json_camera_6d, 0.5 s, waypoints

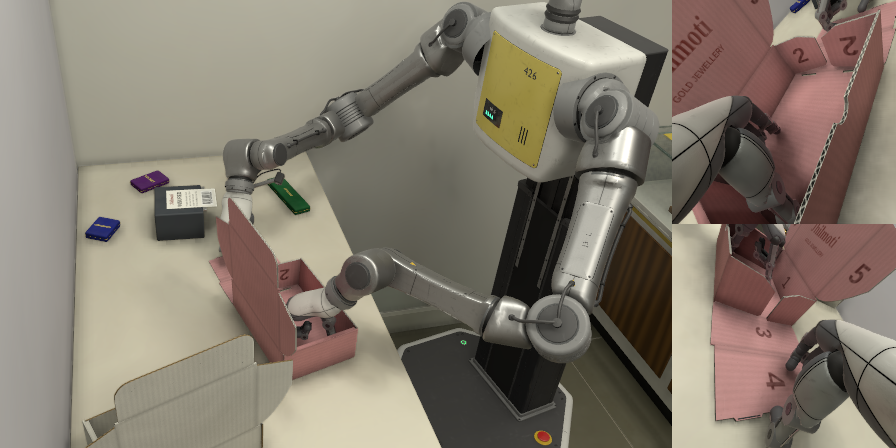R -218 77 1633, -9 87 48, -6 47 -88, 32, tips 14 16 122, 17 82 123, 7 47 80, -11 44 71. L -62 229 1430, -7 82 57, 99 14 -8, 75, tips 9 11 133, 16 -113 134, 7 -47 80, -11 -43 71. Base. Camera 1037, 7 -81 -58
{"right": {"position": [-0.218, 0.077, 1.633], "rotation": [0.994, 0.107, -0.014, -0.063, 0.472, -0.879], "gripper": 0.032, "thumb": [0.014, 0.016, 0.122], "index": [0.017, 0.082, 0.123], "middle": [0.007, 0.047, 0.080], "ring": [-0.011, 0.044, 0.071]}, "left": {"position": [-0.062, 0.229, 1.430], "rotation": [0.146, -0.558, 0.817, 0.987, 0.140, -0.080], "gripper": 0.075, "thumb": [0.009, 0.011, 0.133], "index": [0.016, -0.113, 0.134], "middle": [0.007, -0.047, 0.080], "ring": [-0.011, -0.043, 0.071]}, "base": [0.000, 0.000, 0.000]}

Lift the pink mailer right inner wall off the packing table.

{"right": {"position": [-0.216, 0.078, 1.629], "rotation": [0.994, 0.104, -0.020, -0.066, 0.469, -0.880], "gripper": 0.017, "thumb": [0.015, 0.023, 0.122], "index": [0.017, 0.082, 0.123], "middle": [0.007, 0.047, 0.081], "ring": [-0.011, 0.044, 0.071]}, "left": {"position": [-0.062, 0.241, 1.438], "rotation": [0.162, -0.566, 0.808, 0.985, 0.148, -0.093], "gripper": 0.060, "thumb": [0.011, -0.004, 0.137], "index": [0.018, -0.121, 0.131], "middle": [0.007, -0.047, 0.079], "ring": [-0.011, -0.044, 0.071]}, "base": [0.000, 0.000, 0.000]}
